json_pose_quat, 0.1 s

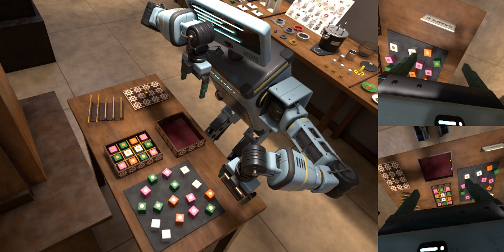R 364 29 328, 0 0 -100, 0 100 0, 110. L 416 381 149, -1 -13 -99, -6 99 -13, 110. Base. Camera 880 624 968, -45 -50 -74, -82 57 11
{"right": {"position": [0.364, 0.029, 0.328], "rotation": [0.000, 0.000, 1.000, 0.000], "gripper": 0.110}, "left": {"position": [0.416, 0.381, 0.149], "rotation": [0.009, 0.029, -0.997, 0.065], "gripper": 0.110}, "base": [0.000, 0.000, 0.000]}

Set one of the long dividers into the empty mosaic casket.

{"left": {"position": [0.424, 0.373, 0.146], "rotation": [0.005, 0.012, -0.999, 0.044]}}
